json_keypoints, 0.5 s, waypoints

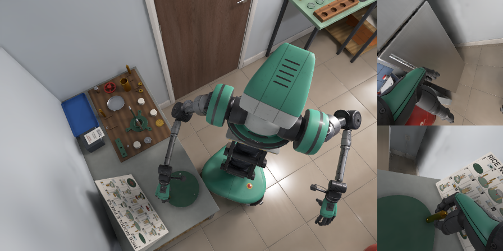R 431 -359 82, 0 -1 -100, 99 14 0, 12, tips 14 33 124, 24 61 125, 7 58 125, -10 43 56, -22 42 50. L 234 440 120, -1 0 -100, -98 -17 1, 96, tips 15 12 123, 21 -106 124, 4 -106 125, -13 -107 122, -28 -104 102. Base. Camera 551 -97 1609, -35 -18 -92, -35 94 -5
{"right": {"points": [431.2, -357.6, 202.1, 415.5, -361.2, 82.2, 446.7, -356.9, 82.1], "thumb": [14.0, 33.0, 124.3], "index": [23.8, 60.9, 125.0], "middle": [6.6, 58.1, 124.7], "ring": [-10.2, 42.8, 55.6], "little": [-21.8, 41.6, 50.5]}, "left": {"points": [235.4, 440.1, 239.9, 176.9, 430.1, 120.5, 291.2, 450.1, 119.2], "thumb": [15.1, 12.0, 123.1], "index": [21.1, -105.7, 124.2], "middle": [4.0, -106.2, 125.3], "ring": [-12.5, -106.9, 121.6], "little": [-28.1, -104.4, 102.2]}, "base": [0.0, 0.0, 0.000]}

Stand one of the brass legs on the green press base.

{"right": {"points": [432.0, -353.7, 201.9, 424.5, -348.0, 81.8, 438.9, -361.9, 81.9], "thumb": [18.5, 47.0, 120.2], "index": [22.0, 52.3, 121.8], "middle": [6.9, 57.1, 124.5], "ring": [-10.1, 41.5, 57.0], "little": [-21.1, 40.8, 51.0]}, "left": {"points": [235.5, 440.8, 239.4, 177.1, 431.0, 120.0, 291.4, 450.6, 118.8]}}
